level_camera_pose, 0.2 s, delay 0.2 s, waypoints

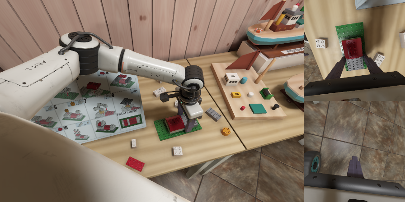R 385 972 -252, 32 94 6, 85 -26 -45, 0. L 140 541 311, 9 100 3, -28 -1 96, 73. Base. Head 25 52. Camera 1305, 0 79 62, 100 0 0
R596743187532594506585474455000 L535635328509600503472499596073 B500500500 E500500

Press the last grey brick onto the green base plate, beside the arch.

L536625328510599503471500596080 B500500501 E498499
